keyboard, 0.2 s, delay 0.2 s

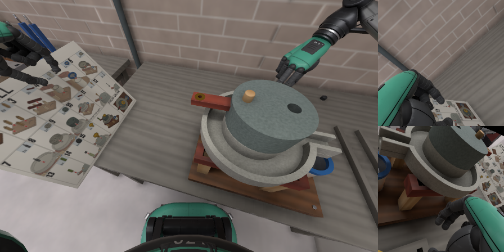R 332 282 352, -1 100 -1, -86 -1 -51, 37, tips 15 21 124, 23 73 125, 6 73 125, -10 40 66, -22 39 59. L -330 174 265, 11 97 24, -41 26 -88, 13, tips 15 -27 124, 15 -68 125, 7 -43 74, -10 -40 66, -22 -39 59. Base. Head 0 42. Camera 466, 0 83 56, 100 0 0

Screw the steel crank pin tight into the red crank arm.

R> d9 f28 w4 q6 x1
